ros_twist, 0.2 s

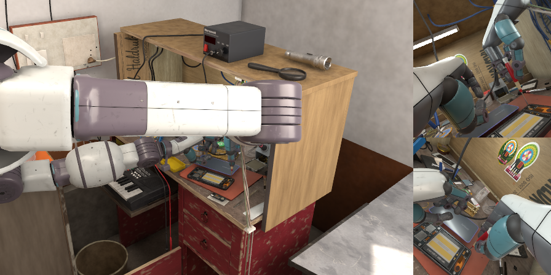R 801 3 857, 4 6 -100, 85 52 7, 0, tips 22 44 153, 25 70 155, 9 56 79. L 793 99 830, 71 -25 -65, -66 5 -75, 0, tips 24 -45 133, 27 -72 135, 9 -54 93. Base. Camera -74 -853 1592, 58 66 -47, 76 -65 3

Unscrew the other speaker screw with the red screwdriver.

right_twist: {linear: {x: 0.003, y: -0.003, z: 0.006}, angular: {x: 0.03, y: -0.02, z: 0.35}}
right_gripper: {position: 0.000}
right_thumb: {thumb_x: 0.000, thumb_y: 0.000, thumb_z: 0.000}
right_index: {index_x: 0.000, index_y: 0.000, index_z: 0.000}
right_middle: {middle_x: 0.000, middle_y: 0.000, middle_z: 0.000}
left_twist: {linear: {x: 0.000, y: 0.000, z: 0.000}, angular: {x: 0.00, y: 0.00, z: 0.00}}
left_gripper: {position: 0.000}
left_thumb: {thumb_x: 0.000, thumb_y: 0.000, thumb_z: 0.000}
left_index: {index_x: 0.000, index_y: 0.000, index_z: 0.000}
left_middle: {middle_x: 0.000, middle_y: 0.000, middle_z: 0.000}
cmd_vel: {linear: {x: 0.000, y: 0.000}, angular: {z: 0.00}}
